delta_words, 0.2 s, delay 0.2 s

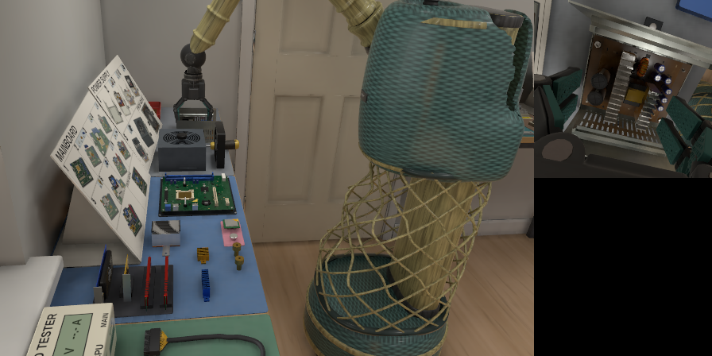R -228 573 1558, 0 100 0, 99 0 17, 100. Base. Camera 638, 3 45 89, 100 -7 0

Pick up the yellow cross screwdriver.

R up 69 away 1 tipaway 0 B500500500
